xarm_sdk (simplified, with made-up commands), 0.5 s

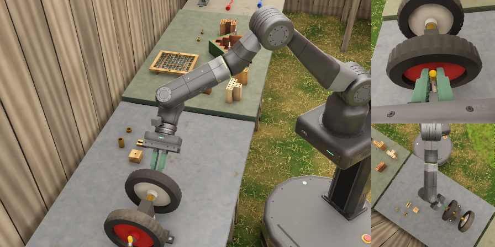R 796 -93 174, 59 53 -60, 67 -74 0, 11. Camera 1122 668 1086, -38 -65 -66, -85 52 -3
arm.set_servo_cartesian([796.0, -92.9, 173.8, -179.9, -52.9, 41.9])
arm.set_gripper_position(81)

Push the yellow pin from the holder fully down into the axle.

arm.set_servo_cartesian([796.1, -93.5, 147.6, -180.0, -52.9, 41.9])
arm.set_gripper_position(0)
